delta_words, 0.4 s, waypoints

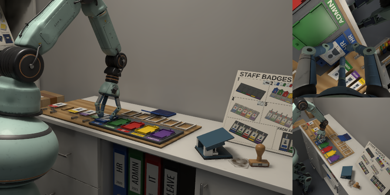R -177 433 1473, -18 95 -27, -97 -13 22, 41, tips 0 -32 146, 20 11 144, -24 19 146. Base. Camera 477, 0 23 97, 100 -2 0

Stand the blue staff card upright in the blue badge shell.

R right 0 open 20t500494500i513507503m490501501 B500500500
